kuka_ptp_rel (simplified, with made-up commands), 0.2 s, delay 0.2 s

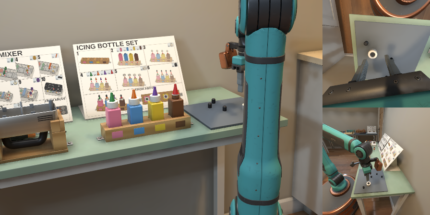R joints 51 -11 117 0 74 -45, 362 -367 101, 0 0 -100, 11 99 1, 48. Camera -494 848 506, 70 -64 -31, -68 -73 -4

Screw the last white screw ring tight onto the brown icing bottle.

PTP_REL {A1 -0.07, A2 0.12, A3 0.69, A4 -0.08, A5 -0.86, A6 -0.17}
